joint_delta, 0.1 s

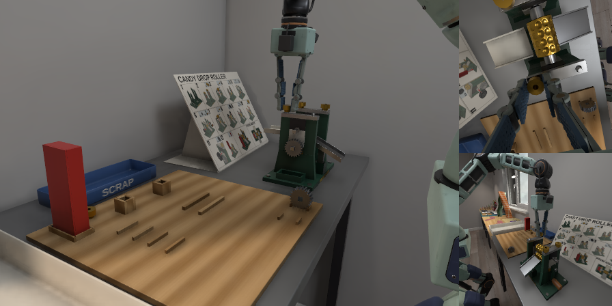R joints -15 40 -70 97 39 71 29, 435 -273 207, 0 -1 -100, -100 6 0, 25. Torso joints 326. Base. Camera 150 548 312, 47 -84 -28, -87 -49 3

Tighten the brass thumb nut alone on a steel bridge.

R477547440501555532743488 T501 B500500500
